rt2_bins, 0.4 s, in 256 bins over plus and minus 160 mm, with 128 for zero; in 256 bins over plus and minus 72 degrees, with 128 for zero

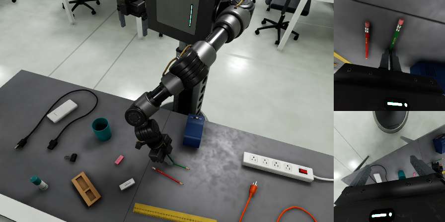R 315 -95 371, 0 0 -100, 0 100 0, 110. L 589 289 15, -11 46 -88, -97 -23 0, 6. Base. Camera 939 496 870, -52 -34 -78, -57 82 1

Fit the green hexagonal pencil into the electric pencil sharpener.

0 128 128 128 128 128 128 0 128 128 162 128 128 130 255 128 128 128
